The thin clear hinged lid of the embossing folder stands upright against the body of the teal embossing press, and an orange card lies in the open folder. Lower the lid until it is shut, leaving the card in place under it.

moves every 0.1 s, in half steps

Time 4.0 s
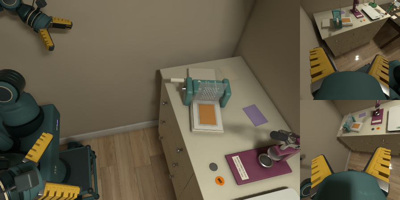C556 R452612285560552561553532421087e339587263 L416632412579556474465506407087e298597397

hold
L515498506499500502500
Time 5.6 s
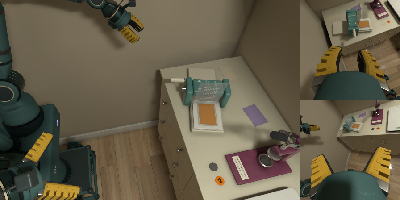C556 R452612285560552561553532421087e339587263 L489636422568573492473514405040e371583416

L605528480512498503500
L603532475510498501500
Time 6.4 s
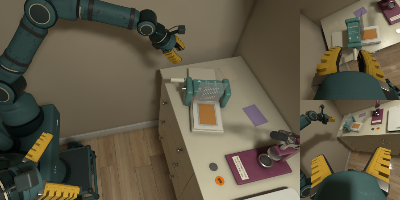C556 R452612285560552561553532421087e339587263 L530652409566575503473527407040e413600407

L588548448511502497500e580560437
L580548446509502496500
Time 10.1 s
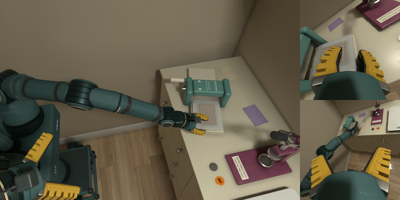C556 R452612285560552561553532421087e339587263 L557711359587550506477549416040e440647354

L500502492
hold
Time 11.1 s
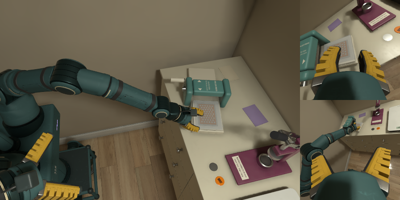C556 R452612285560552561553532421087e339587263 L547695357581558500469544416054e434625359

L433430510495506517532
L430432511496506515500
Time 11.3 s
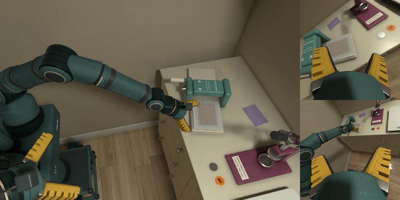C556 R452612285559552561553532421087e339587263 L540688358578563497464541416080e429615363

L432436514496506515500
L438444512496506513500
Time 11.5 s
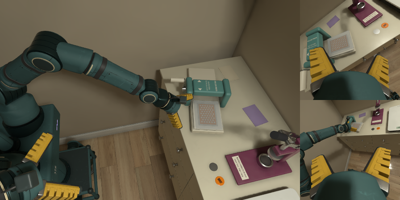C556 R452612285560552561553532421087e339587263 L532681359575566494460537416087e423606367

L451456511497504512500
L467472507498502508500
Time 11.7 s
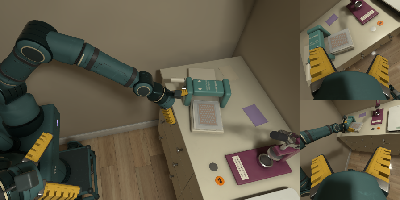C556 R452612285560552561553532421087e339587263 L527676360572569492458535416087e418601369

L484486506
hold
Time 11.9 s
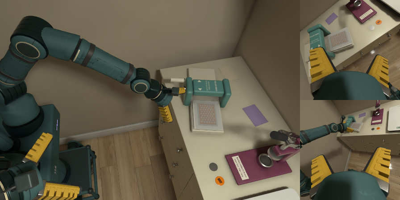C556 R452612285560552561553532421087e339587263 L525674360571570492457534416087e416599370

hold
hold
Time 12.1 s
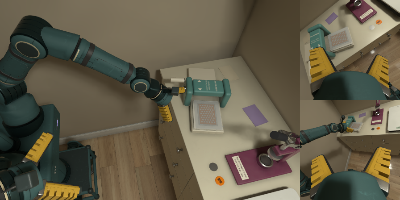C556 R452612285560552561553532421087e339587263 L525674361571570492457534416087e416599370

L500500500
hold
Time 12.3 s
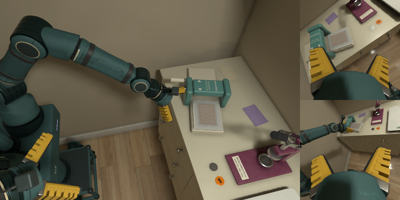C556 R452612285560552561553532421087e339587263 L525674361571570492457534416087e416599370

hold
hold
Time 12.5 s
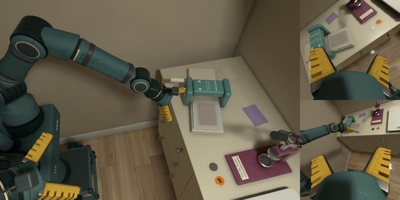C556 R452612285560552561553532421087e339587263 L525674361571570492457534416087e416599370

hold
hold
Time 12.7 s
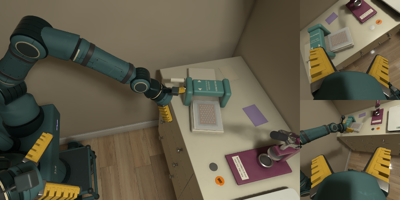C556 R452612285560552561553532421087e339587263 L525674361571570492457534416087e416599370

done
